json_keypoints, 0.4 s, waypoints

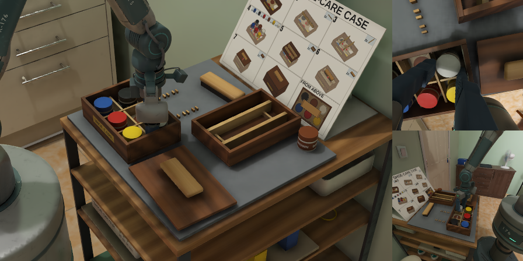R 314 -314 64, 0 0 -100, -99 -15 0, 43. Base. Camera -856 -491 1035, 77 5 -64, 7 -100 0
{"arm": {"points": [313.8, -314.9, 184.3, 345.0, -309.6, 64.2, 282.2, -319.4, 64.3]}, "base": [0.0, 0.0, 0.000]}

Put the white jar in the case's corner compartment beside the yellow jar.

{"arm": {"points": [313.4, -314.7, 183.0, 352.1, -308.3, 63.0, 274.5, -320.3, 63.0]}, "base": [0.1, -0.2, 0.001]}
